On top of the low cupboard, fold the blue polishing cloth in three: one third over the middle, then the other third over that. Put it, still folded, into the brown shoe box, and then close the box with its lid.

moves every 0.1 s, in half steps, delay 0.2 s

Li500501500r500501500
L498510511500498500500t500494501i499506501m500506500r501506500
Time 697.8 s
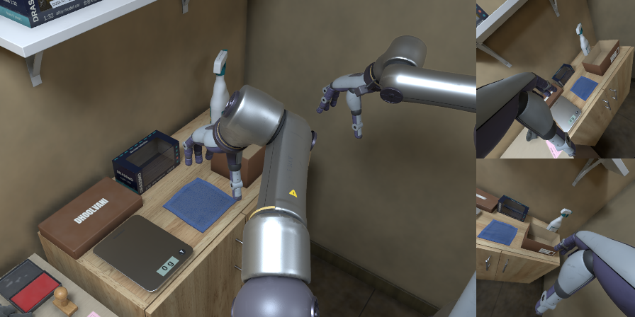C540 R569667485500600501445500584106t516488636i528615637m505616638r482616634 L498656421500600499554499416106t517512636i528385637m506384638r482384634

L496526529500496500500t500489501i499511501m500512500r501512500
L495544546500494500500t500488501i499513500m500512500r501512500
L491558559500492500500t500488500i499511500m500512500r501512500
L490566566500490500500t500489500i499510500m500512500r501512500
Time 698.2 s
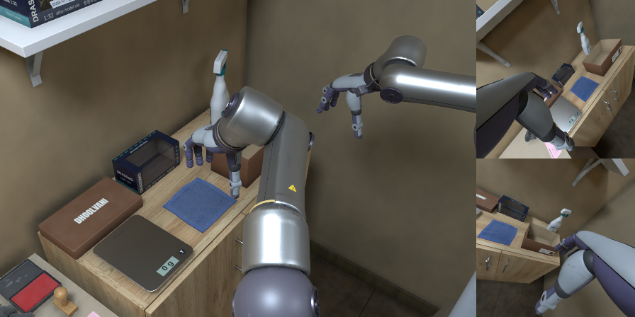C540 R569667485500600501445500584106t516488636i528615637m505616638r482616634 L498661427500600499557499418090t517502637i527396638m505395638r483395634

L489568570502490501500t500489500i499512500m500512500r501512500
L491570571502490501500t500489500i499511500m500512500r501512500
L491570571502490501500t500490500i499511500m500512500r501512500
L491570571502488501500t500491500i499512500m500512500r501512500
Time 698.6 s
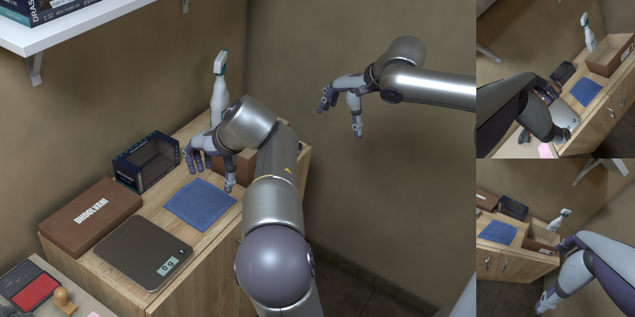C540 R569667485500600501445499584106t516488636i528615637m505616638r482616634 L495676442500600499563499422062t517488637i526411638m506410638r485410634

L491568571501488498500t500491500i499512500m500512500r501512500
L489568573503490500500t500490500m500511500r501507500
L489568573502490501500t500490500i499506500m500505500r500506500
L491568571502490501500t500497499i500505499m500502499
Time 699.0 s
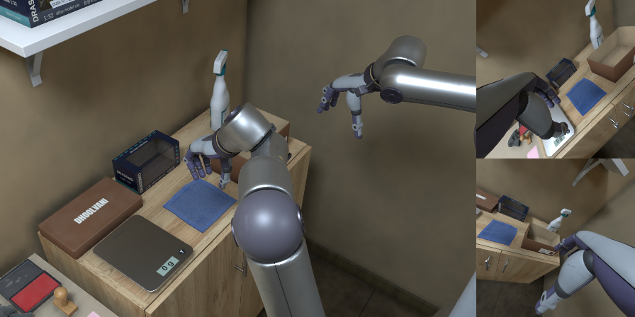C540 R569667485500600501445499584106t516488636i528615637m506616638r482616634 L493692458501600499569499428036t517477637i525424638m505425638r486424634

L489568570502490501500t501485496i499512497m500506498
L489568570502490501500t500499500i500501500m500501500
L489570573502490501500t501490498i500504499m500502499
L485568569502490501500t499504502i500495501m500498501
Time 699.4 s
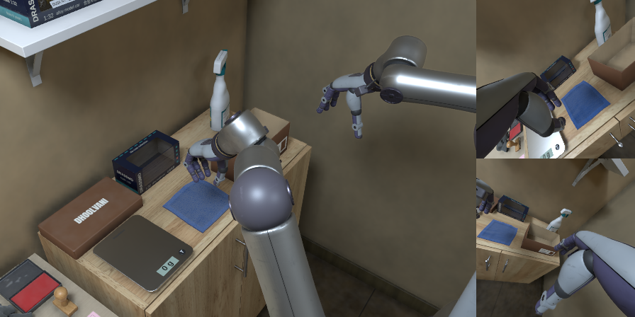C540 R569667485500600501445499584106t516488636i528615637m505616638r482616634 L491707473500600499574499433017t517465635i524433637m505430637r486427634

L480572565502492501500
L475572555503494500500
L466572548
L467562535502498501500
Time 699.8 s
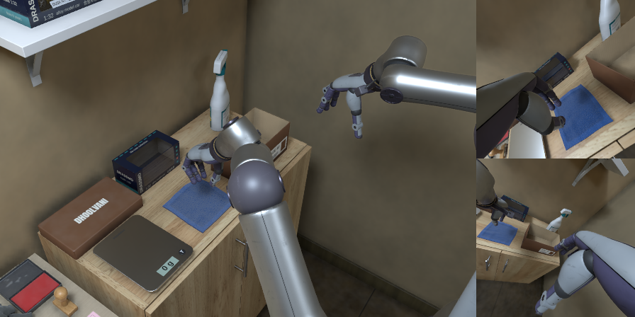C540 R569667485500600501445499584106t516488636i528615637m505616638r482616634 L487724487500600500579500438023t517468637i524429638m506429638r486427634

L473546524
L484526512
L493510505
hold
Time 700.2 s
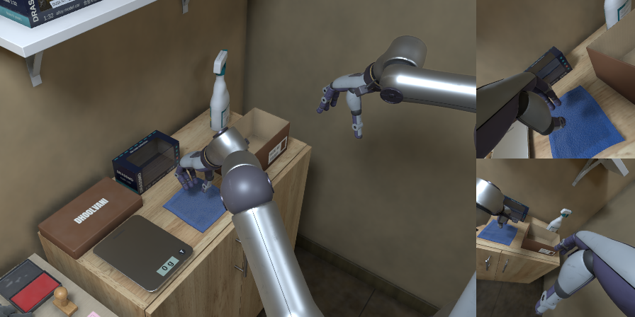C540 R569667485500600501445500584106t516488636i528615637m506616638r482616634 L481734493500600500579500439024t516469637i524429638m505428638r486427634

L500498500500500500500
hold
L500500500
L492508509
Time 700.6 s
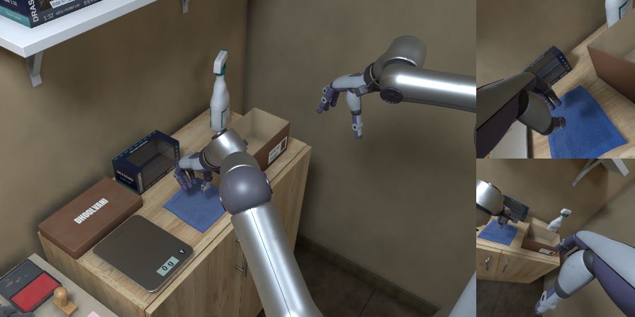C540 R569667485500600501445500584106t516488636i528615637m506616638r482616634 L481734493500600500579500439024t516469637i524429638m505428638r486427634

L477518520502500501500
L465528531
L461532535503500503500
L461534538
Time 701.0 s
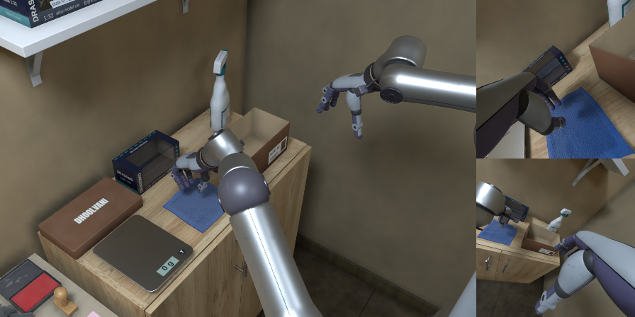C540 R569667485500600501445500584106t516488636i528615637m505616638r482616634 L477738497500600501579501439024t516469637i524429638m506428638r486427634

L460532537502500504500
L469532529
L485532514
L495530503
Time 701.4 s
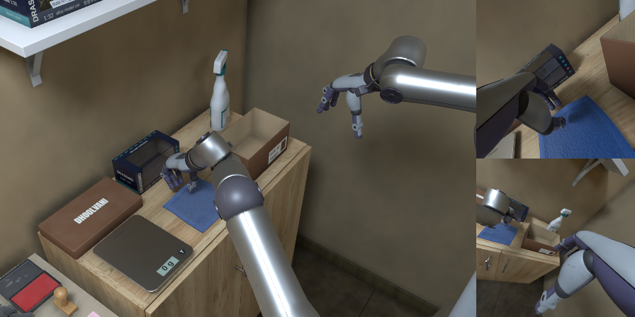C540 R569667485500600501445499584106t516488636i528615637m506616638r482616634 L469745505498600501579503439024t516469637i524429638m506428638r486427634

L499524502
L500518500
L501520498500500500500
hold
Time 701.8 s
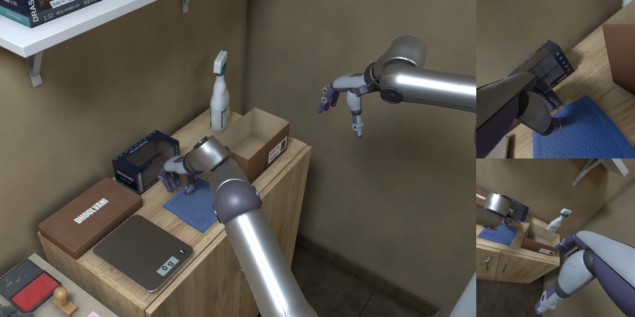C540 R570667485500600501445500584106t516488636i528615637m505616638r482616634 L468748505498600502579503439025t516470637i524429638m506428638r486427634

L498518499t501499500
Lt502499500
hold
L500522500
L500526500t501500500r500501500
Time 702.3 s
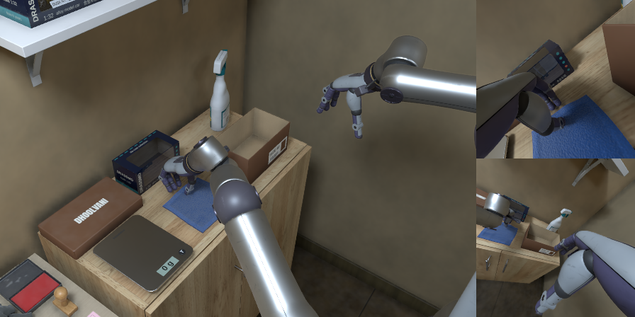C540 R570667485500600501445500584106t516488636i528615637m506616638r482616634 L468749505498600502579503439024t516469637i524429638m505428638r486427634

Lt501499500i500499500r500505500
L498526499t502491498i500504499m500503499r501506500
Lt501501500i500502500m500503500r500502500
Lt502494499i500503499m500502499r500501500
Lt503480494i499509497m500505498r500501500
Lt504468488i499516494m500508496
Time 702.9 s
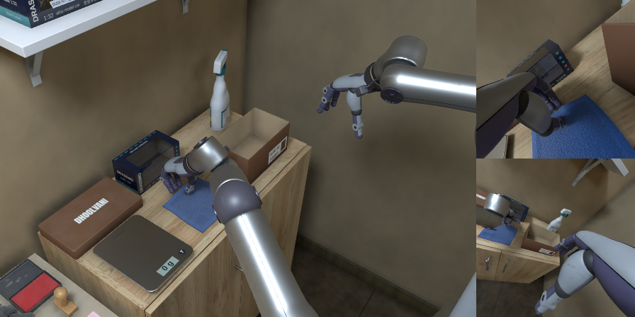C540 R570667485500600501445500584106t516488636i528615637m506616638r482616634 L469749505498600502579503439021t516468636i524431637m506431637r487432634

Lt504471488i499515495m500508497
Lt503482493i499511496r500502500
Lt503479491i499514495m500506499
Lt503477489i499516494m500507498r500503500
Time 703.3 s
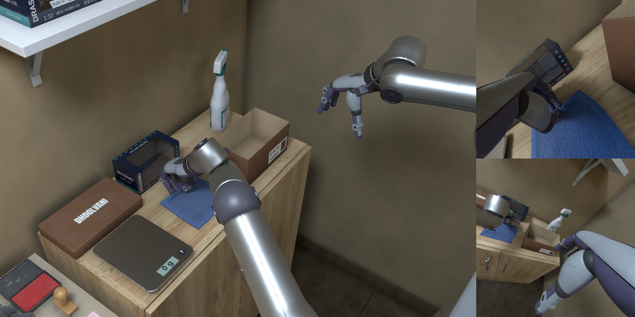C540 R570667485500600501445500584106t516488636i528615637m506616638r482616634 L468750505497600502579504439000t517453632i524437635m506436635r487433634

L500518500t504476488i499517493m500508497r500503500
Lt504475488i498518493m500508497r500503500
Lm500508497
Li498519493m500509497r500502500
Lt504474487i498520492r500502500
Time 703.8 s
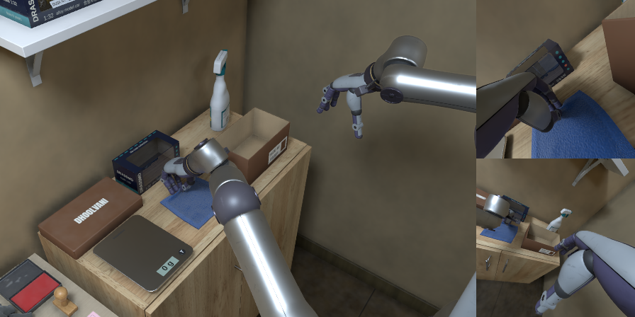C540 R570667485500600501445500584106t516488636i528615637m505616638r482616634 L468750505497600503579504439000t517453633i524436637m506438636r487438634

Lt504473487m500510496
Lt504472486i498520491r500502500
Li498521491m500510496
L503510497500500500500
L504494495502500504500
L507476495503500505500t504472485m500511495r500501500
L510462495505500507500t504471485i498523490
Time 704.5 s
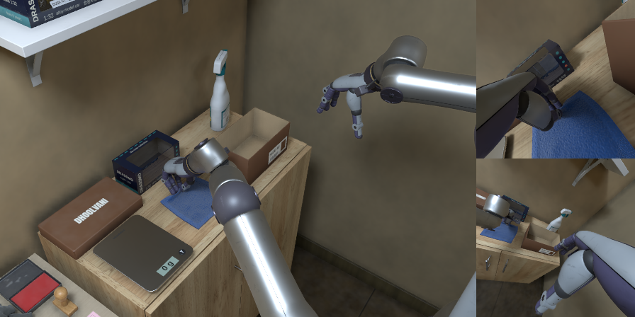C540 R569667485500600501445500584106t516488636i528615637m506616638r482616634 L468749505496600503579505439000t518452633i524436637m505438637r488441634

L516462488508500509500r500501500
L526472480509500514500m500511495
L528482477509498514500m500512495r500501500
L526488480509500511500m500512494
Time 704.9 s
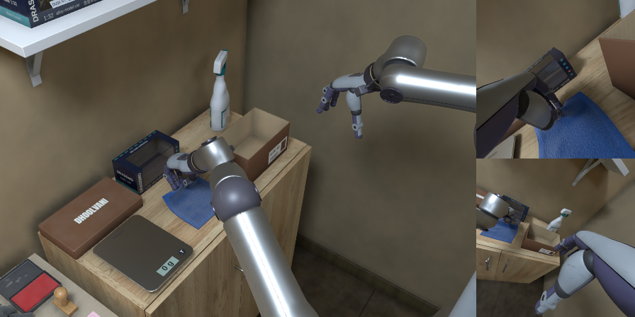C540 R569667485500600501445500584106t516488636i528615637m506616638r482616634 L471742503489599508578514439000t518452634i524436638m506438637r488442634

L518492486506500505500t504471484i498524489m500512494r500501500
hold
L501502498500500500500
hold
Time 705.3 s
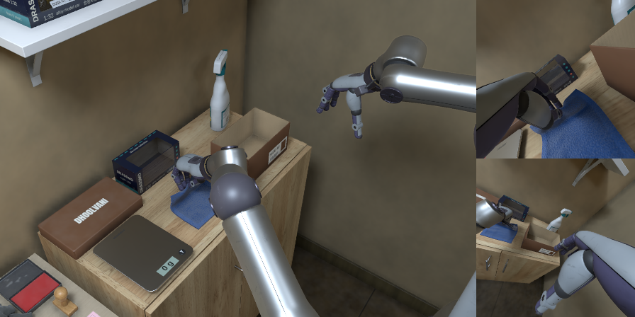C540 R569667485500600501445500584106t516488636i528615637m506616638r482616634 L475739500482597514577523441000t518452634i524436638m505439638r488443634

hold
L500500500
Rt500506501i499494501m500494500r501494500 L504502495503500503500
Rt500511501i499489501m500488500r501488500 L511506491506500508500
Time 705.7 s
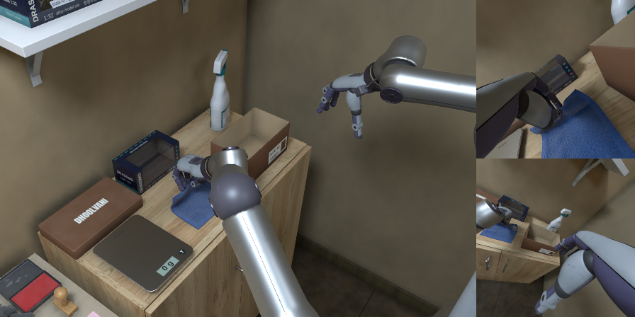C540 R569667485500600501445500584106t516488636i528615637m506616638r482616634 L475740500482597514577523440000t518452634i524436638m506439638r488443634

Rt500512501i499488500m500488500r501488500 L518510486508500512500
Rt500512500i499490500m500488500r501489500 L522514484509500514500
Rt500511500i499490500m500488500r501489500 L522514484508500509500
Rt500511500i499489500m500488500r501489500 L519512487506500505500t504471485i498524490
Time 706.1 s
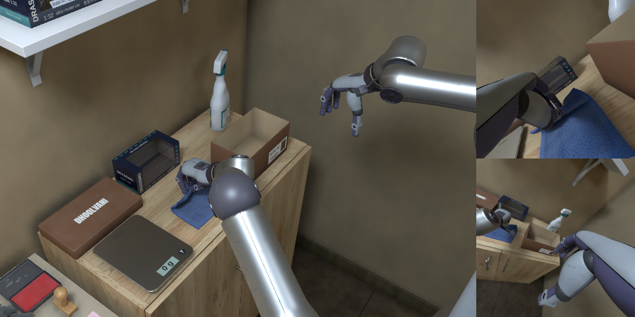C540 R569667485500600501445500584087t517500637i527603638m506604638r483604634 L478741498475595519575531442000t518452634i524436638m505438638r488443634

Rt500511500i499490500m500488500r501489500 L512508492t502481491i499517493m500507496r500496500
Rt500510500i499490500m500488500r501488500 L503504497t500502500i500502498m500496499r499489500
Rt500509500i499489500m500488500r501488500 Lt499517503i501493500m500489500
Rt500509500i499488500m500488500r501488500 Lt499520503i501491500m500489500r499488500
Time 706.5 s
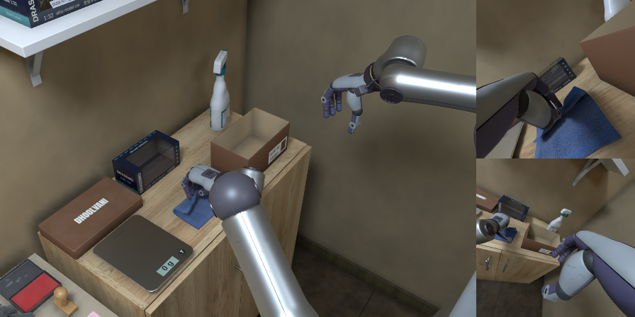C540 R569667485500600501445500584056t517515637i526588638m506587638r485588634 L481743495472593522574536443000t518452634i524435638m505437638r487438634

Rt500509500i499488500m500495500r500494500 Lt499518503
Rt500509500i499493500m500494500r501494500 Lt499507501
Rt500503499i500496499m500497499 Lt500501500i500499500
Rt501515496i499490497m500492498 Li500501500
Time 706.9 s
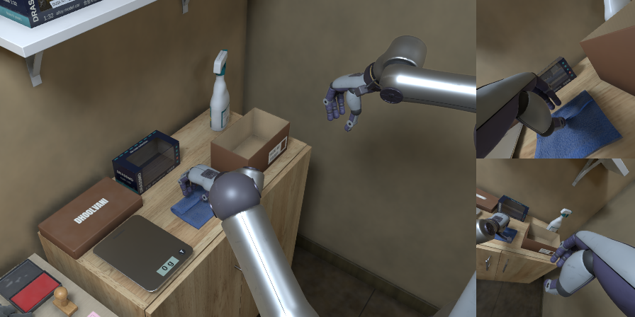C540 R569667485500600501445500584033t517526637i525574638m505576638r486577634 L481743495472593522574536443029t516472637i524426638m505427638r486427634

Rt500501500i500499500m500499500
Rt501508498i500496499m500498499 L500496500498500499500t500499500
Rt499495502i500505501m500503501 L498480499494500495500
L497462497492502491500
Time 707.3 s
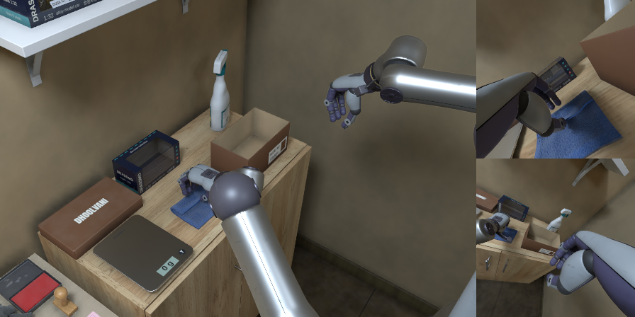C540 R569667485500600501445500584021t517533636i524570637m505571637r486574634 L481743495472594522574535443028t517471637i524427638m506426638r486427634

Rt499496501m500502501 L492450482492504488500
L486446461492504491500
L479440442492506491500
R497502500 L474438432492508491500
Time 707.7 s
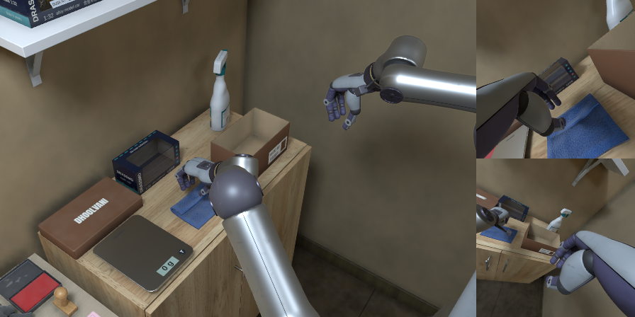C540 R569667485500600501445500584027t516530637i524573638m505573638r486574634 L479733491479596517575526439027t517470637i524427638m506426638r486427634

R479516500502498501500 L472434425492510493500
R456532501503494503500 L475434425492510493500
R435548501503492503500 L477432424492510493500
R422558504503490503500 L484434425492510493500
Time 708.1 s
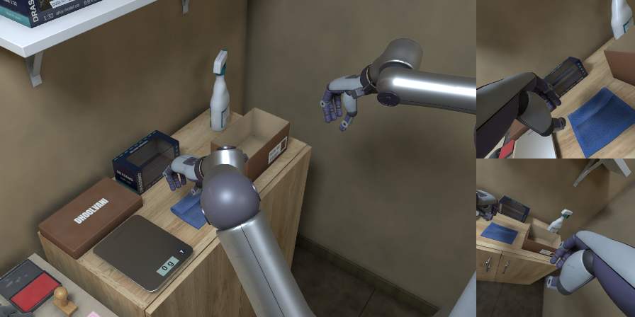C540 R564670486499600501443498582027t516530636i524573638m505573638r486574634 L474718475486598513572519433027t517470637i524427638m506426638r486427634

R415564503505488504500 L492432424492510493500
R417562504506490505500 L501430426492512493500
R414564504505490507500 L506428426492512493500
R414564504503488505500 L508430427492510493500
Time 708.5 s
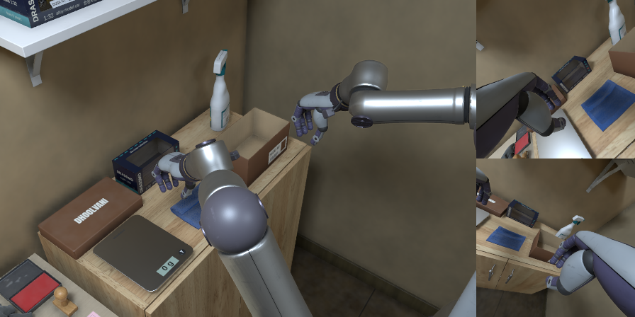C540 R547684487497600504437495578027t516530636i524573638m505573638r486574634 L472703458492599509567512426027t517470637i524427638m505426638r486427634

R417562504505488504500 L509432429493510496500
R412564503506490505500 L512430426493512496500
R414562504505490507500 L514432430491512495500
R415562506505488507500 L511438435491510495500
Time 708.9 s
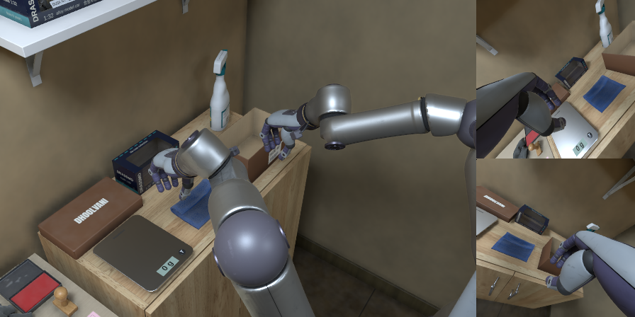C540 R527698487493600507431490572027t516530636i524573638m506573638r486574634 L474688442496600505560506421027t517470637i524427638m505426638r486427634

R415562506505488507500 L509450447493508496500
R414564504503490505500 L506464463495506496500
R418568503505492504500 L503482481497504497500
R429574499505492504500
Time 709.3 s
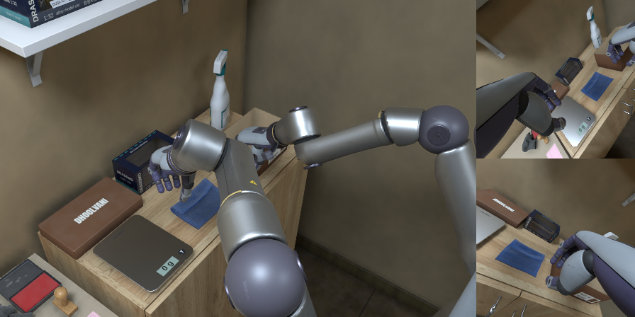C540 R511710488490599509426486566027t516530636i524573638m506573638r486574634 L476677430499600501556502417027t517470637i524427638m505426638r486427634

R444584494503494505500
R461584490502496504500
R476570487
R487552491
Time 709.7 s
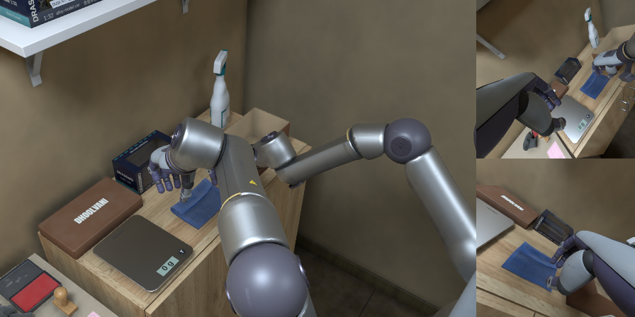C540 R496730486487599511423483561027t516530636i524573638m505573638r486574634 L477676429500600500555500416027t517470637i524427638m506426638r486427634

R495528496
hold
L500498500
hold
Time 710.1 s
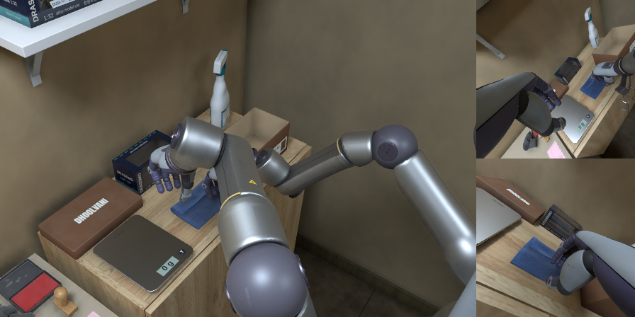C540 R494738485486598511423483561027t516530636i524573638m505573638r486574634 L476676429500600500555500416027t517470637i524427638m505426638r486427634

R497502500 L500500500
R493522499
R488542495
R490548496
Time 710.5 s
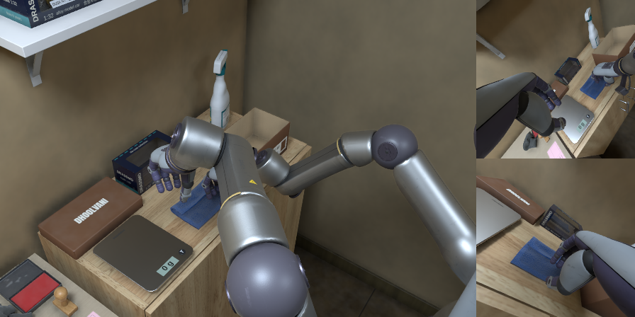C540 R493740485486598511423483561027t516530636i524573638m506573638r486574634 L476676429500600500555500416027t517470637i524427638m506426638r486427634

R493544496
R496536499
R500528500
R500530500t501499501r500497500
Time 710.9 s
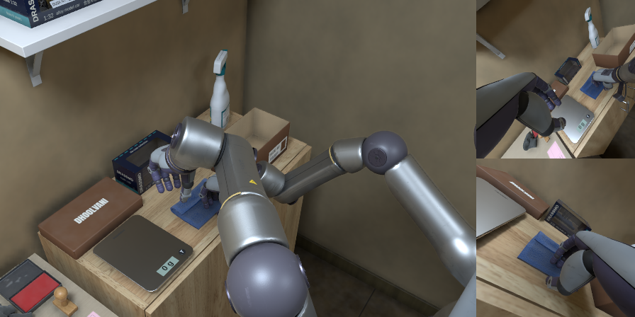C540 R492747484486598511423482561027t516530636i524573638m506573638r486574634 L477676429500600500555500416027t517470637i524427638m505426638r486427634

Rt501508499i500495499m500497499
Rt502520495i499488497m500493498
Rt504533488i499481494m500490496
Rt504528488i499484494m500491496r500496500
